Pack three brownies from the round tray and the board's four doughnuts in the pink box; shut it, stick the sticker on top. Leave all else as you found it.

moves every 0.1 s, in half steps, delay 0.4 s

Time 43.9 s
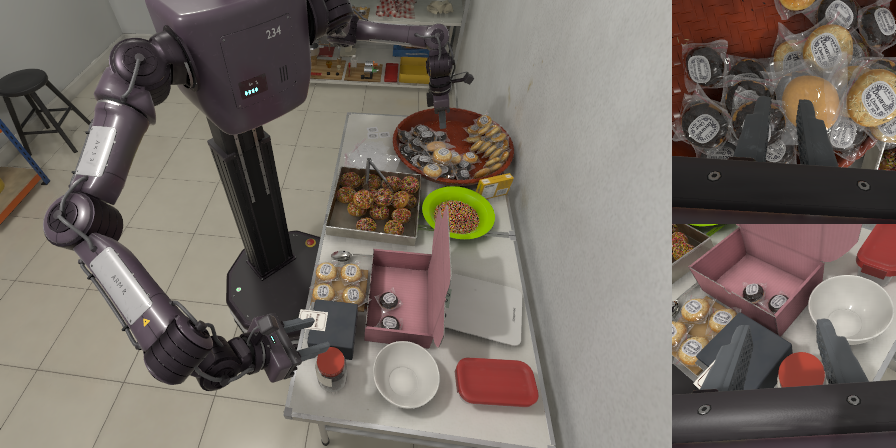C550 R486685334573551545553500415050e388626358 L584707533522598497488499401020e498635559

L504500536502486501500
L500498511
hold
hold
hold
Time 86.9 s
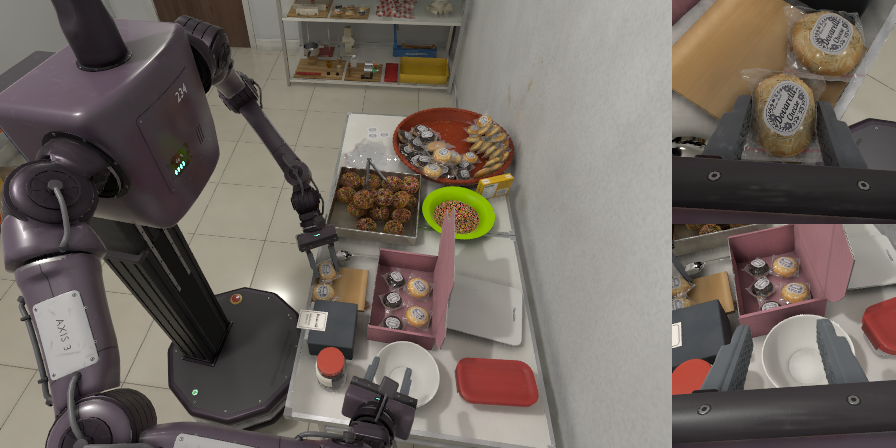C550 R521685318530552580594500465050e429625277 L486739404527569433407500463049e424651499

L493434519500494500500
L494418521500486500500
L506418513500480500500e481466529
L523428500498474499500
L551454476498470499500
L572478456500468500500
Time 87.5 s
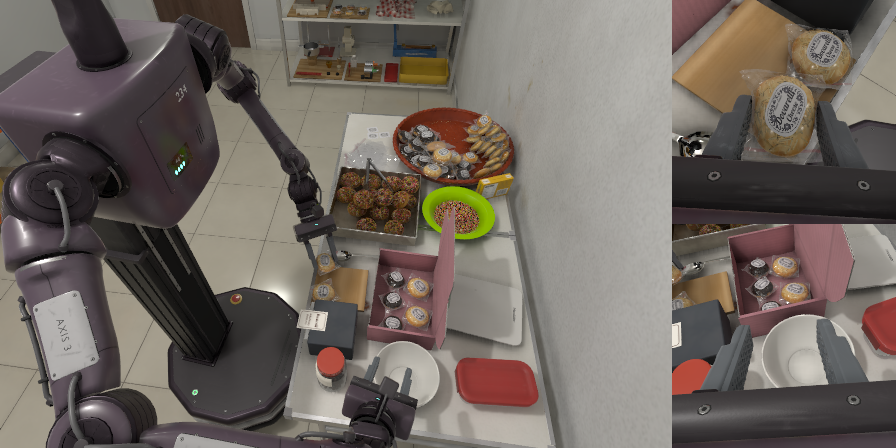C550 R521685318530552580594500465050e429625277 L485728407529570434408500460049e423646504

L585492444500468500500
L588496441500468500500
L588498441500466500500
L587498443501466498500e550554412
L587498443501466498500e573536418
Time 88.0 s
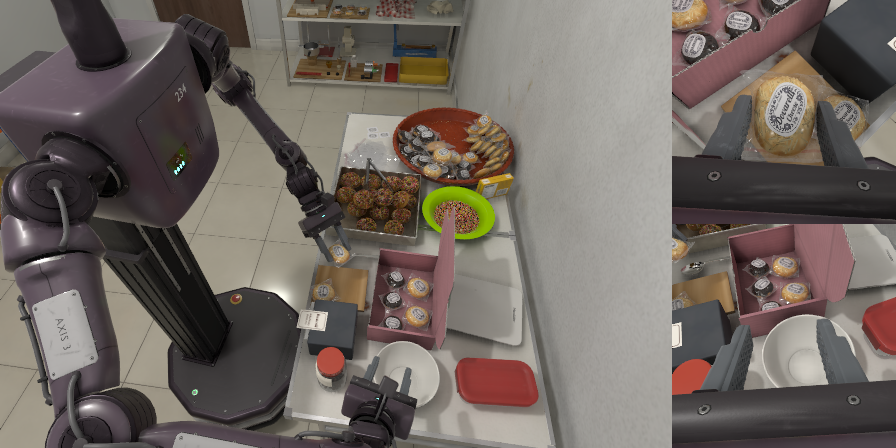C550 R521685318530552580594500465050e429626277 L495715403543569442420500440049e420647502

L587498443500466500500e586524419
L587498443500466500500e591512416
L584498446500468500500e581506408
L575496453501472498500
L556496463501478498500
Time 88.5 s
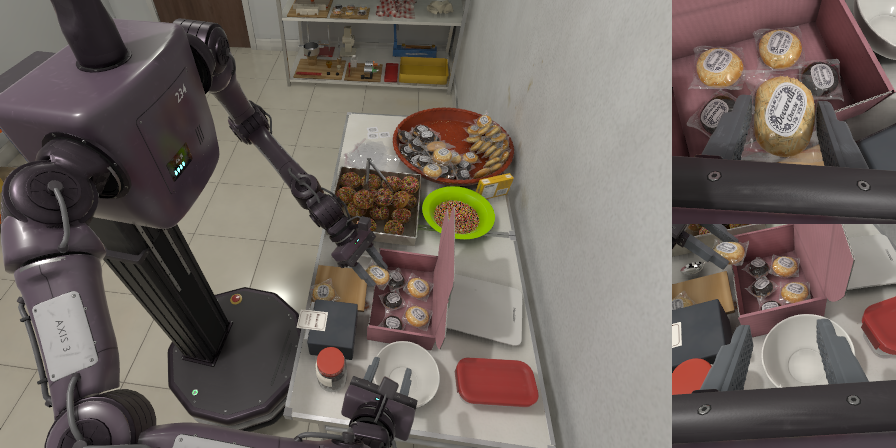C550 R521685318530552580594500465050e428626277 L520715386559569459443500418049e432663479

L528496483500488500500
L507498498
hold
hold
hold
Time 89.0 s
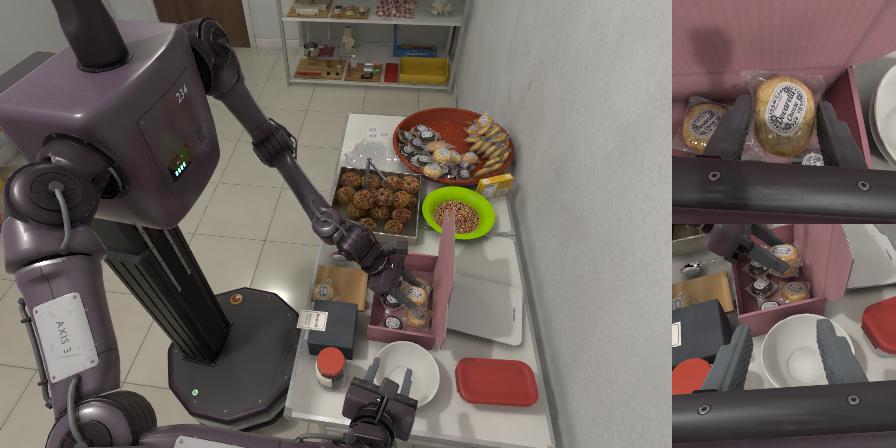C550 R521685318530552580594500465050e428626277 L543714371568569478469500405049e452664456

L504520500
L510540497
L513556499
L514562497
L511552498
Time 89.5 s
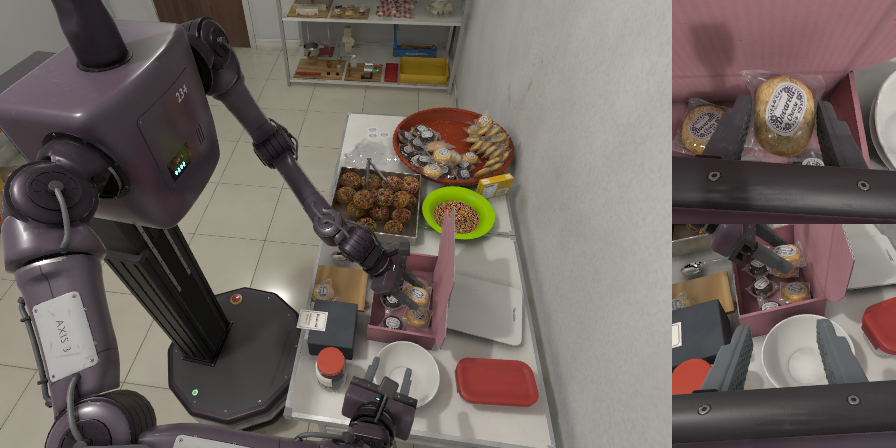C550 R521685318530552580594500465050e428626277 L543715371568570478470500405049e452664455

L507534498
L504526501
L504518501498500499533
L502508501
L499502502
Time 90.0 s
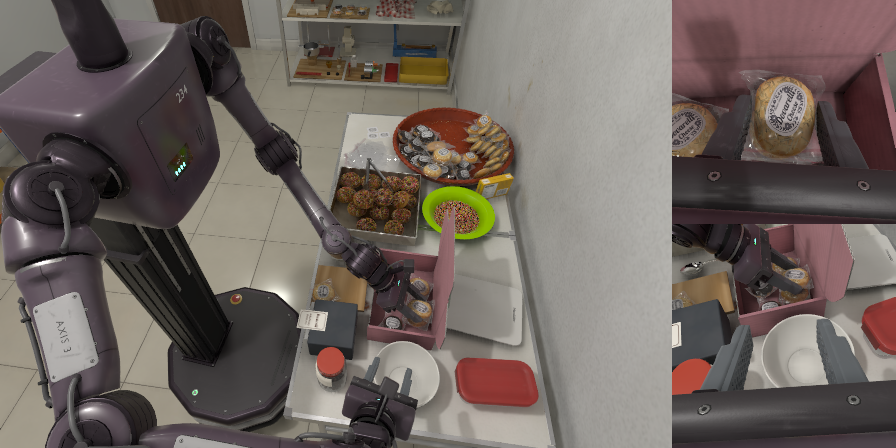C550 R521685318530552580594500465050e428626277 L547729370568570478470500405049e455664448

hold
hold
hold
hold
hold
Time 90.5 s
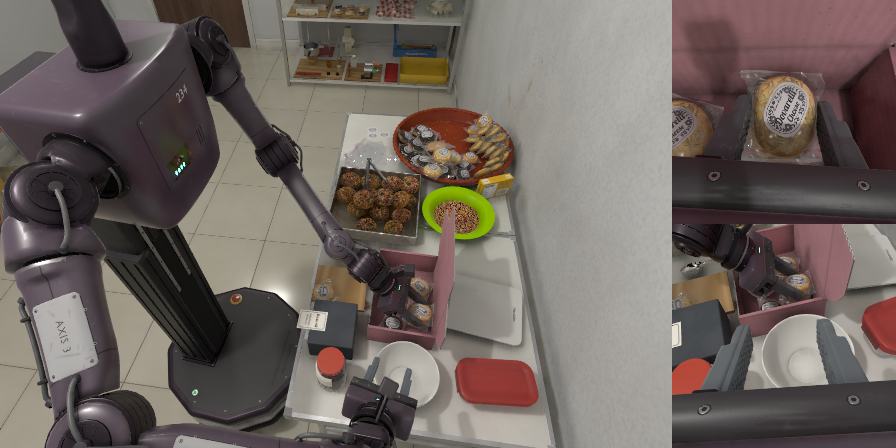C550 R521685318530552580594500465050e428626277 L548734370569569478470499405049e455663446

hold
hold
hold
hold
hold
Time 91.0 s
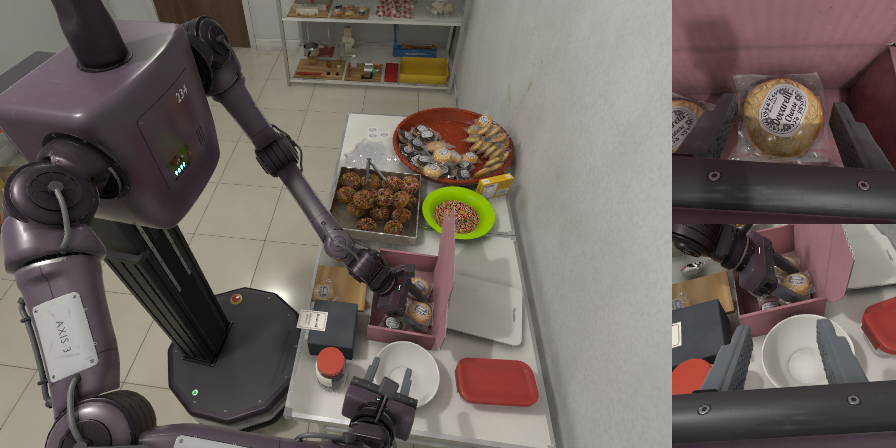C550 R521685318530552580594500465050e428626277 L548734370568569478470499405080e455663446

L492474504e492504504
L485448505
L479430509
L472426513500502500500
L460436515500510500500
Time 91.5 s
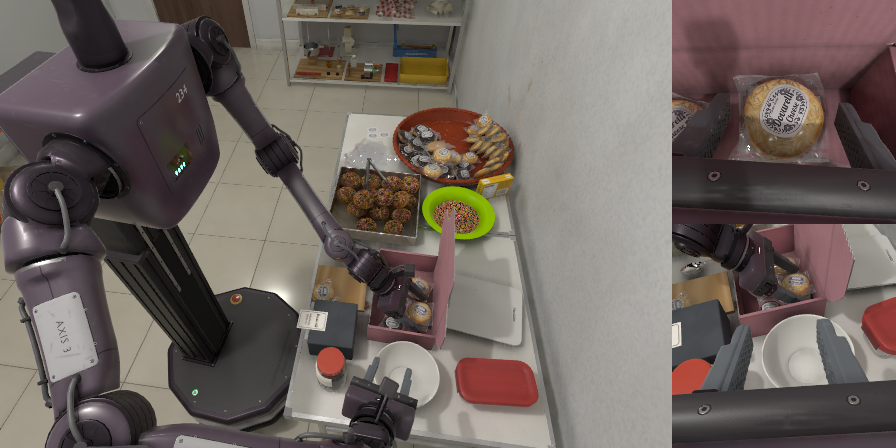C550 R521685318530552580594500465050e428626277 L548733370568569478470500405082e455663446

L446454519502518501500
L432476524500526500500e461502565
L420492526500532500503e454498573
L414498530500536500500e456490578
L412500529498538499500e463482578
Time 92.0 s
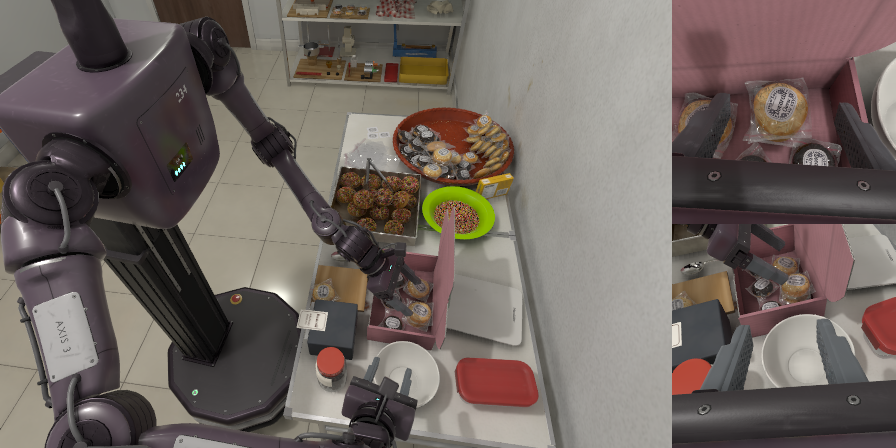C550 R521685318530552580594500465050e428626277 L540716372567569474465500406082e451665457

L410504531498538499500e468474576
L410504531500538500500e475468574
L410502531500538500500e483462570
L410502531500538500500e487458565
L409504533500538500500
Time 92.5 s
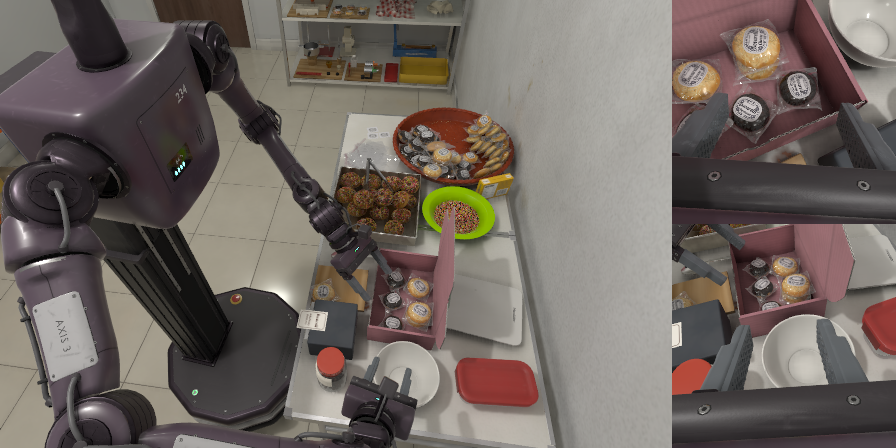C550 R521685318530552580594500465050e428626277 L517714379556569455437500422085e440662478

L409504533500536500500
L421502528499532502500
L439502522499526502500
L465502513500514500500
hold
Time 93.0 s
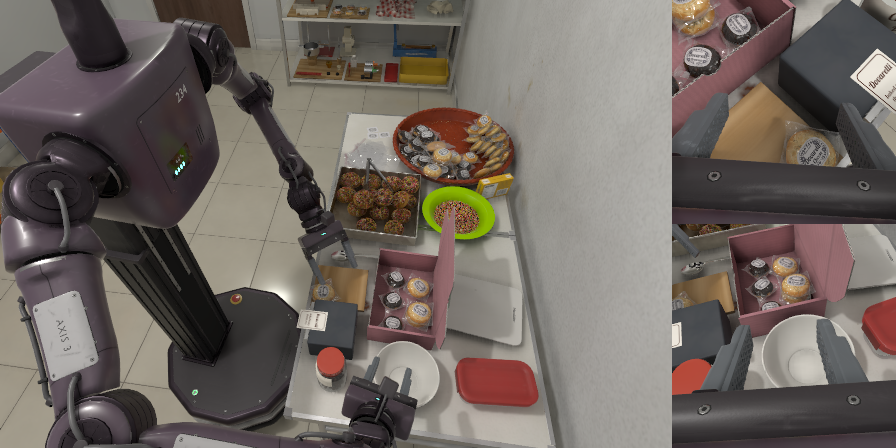C550 R521685318530552580594500465050e429626277 L493714388537569438414501449085e434651498

L497498501
hold
L500502500500502500500
L501520496500504500500
L503540491500506500500
L505556487500510500500
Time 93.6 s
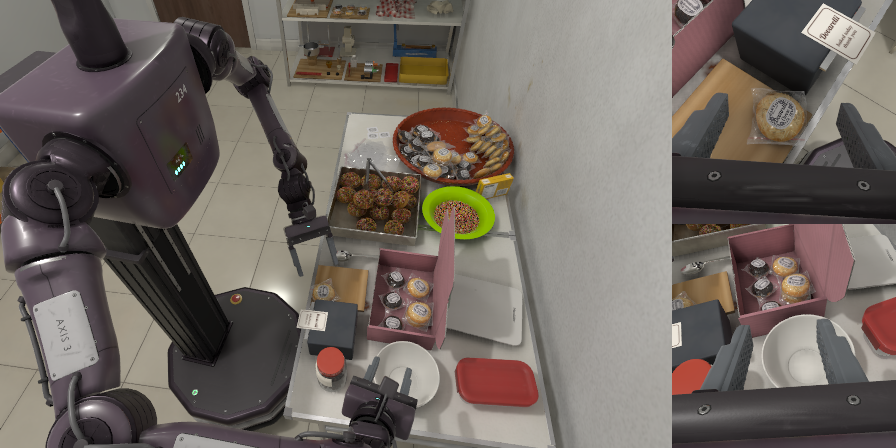C550 R521685318530552580594500465050e429626277 L482715392527569433407500463085e434644505

L506564485500510500500
L505558487498508499500
L502546490
L500536494500502500500
L500532494
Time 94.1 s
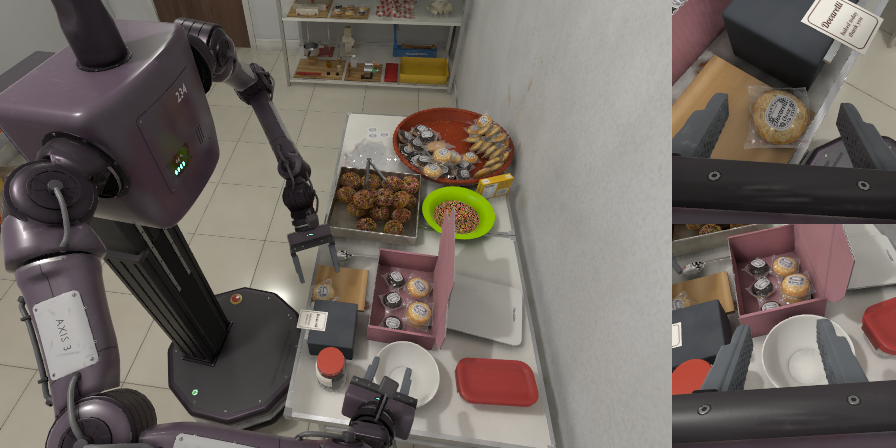C550 R521685318530552580594500465050e429626277 L483723390523570432405500468085e435648501

L502528494
L500520496
L498510499
hold
hold
